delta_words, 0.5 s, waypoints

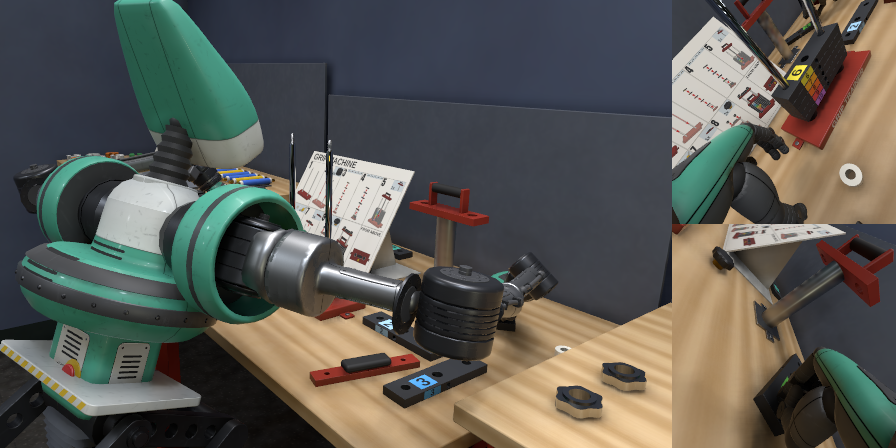R 344 466 1061, 22 91 35, -18 -32 93, 0, tips 21 44 80, 18 43 123, 6 43 75, -10 40 66, -22 39 60. L -232 382 1309, 0 100 0, -99 0 -11, 64, tips 16 -7 124, 23 -86 125, 6 -86 125, -10 -40 66, -22 -39 59. Base. Camera 483, 0 25 97, 100 -2 0

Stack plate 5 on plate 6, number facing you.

R left 71 down 1 near 28 tipnear 1 ccw 1t501501501i500498499m500500501r500500500l500500500 L right 0 tipaway 0t500500500i500499500m500500500r500500500l501501500 B500500500
